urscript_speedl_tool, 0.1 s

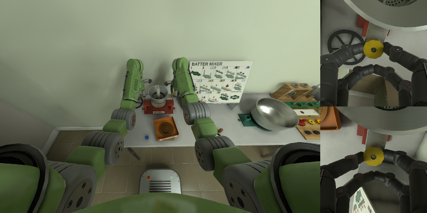R 117 620 549, 0 100 0, -23 0 97, 22, tips 15 -18 146, 18 20 146, -18 5 141, -18 -4 141. L -143 618 537, 0 100 0, 28 0 -96, 22, tips 20 18 145, 18 -20 146, -18 -4 141, -18 5 141. Base. Head 0 55. Camera 809, 0 82 57, 100 0 0

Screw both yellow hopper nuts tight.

speedl(in_tool([0.002, -0.010, -0.001, -0.04, -0.01, 0.64]), a=5) # right
rq_move(240) # right
set_thumb([0.000, 0.000, 0.000]) # right
set_index([0.000, 0.000, 0.000]) # right
set_middle([0.000, 0.000, 0.000]) # right
set_ring([0.000, 0.000, 0.000]) # right
speedl(in_tool([0.001, -0.016, 0.000, -0.01, -0.01, 0.68]), a=5) # left
rq_move(241) # left
set_thumb([0.000, 0.000, 0.000]) # left
set_index([0.000, 0.000, 0.000]) # left
set_middle([0.000, 0.000, 0.000]) # left
set_ring([0.000, 0.000, 0.000]) # left
set_base([0.000, 0.000, 0.00])
set_head([0.00, 0.00])
